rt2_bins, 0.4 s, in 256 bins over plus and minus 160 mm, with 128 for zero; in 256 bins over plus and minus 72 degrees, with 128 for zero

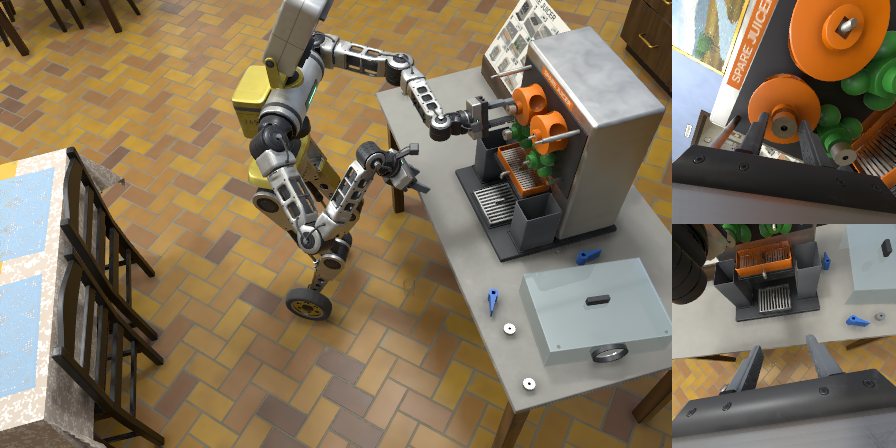R 480 -214 337, 54 36 -76, 56 -83 0, 60. L 692 48 386, 87 49 -1, 14 -26 -96, 42. Base. Camera 669 -1230 1538, -25 55 -80, 96 26 -12

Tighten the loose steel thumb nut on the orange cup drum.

0 128 128 128 128 128 128 116 128 128 128 46 89 146 157 128 128 128
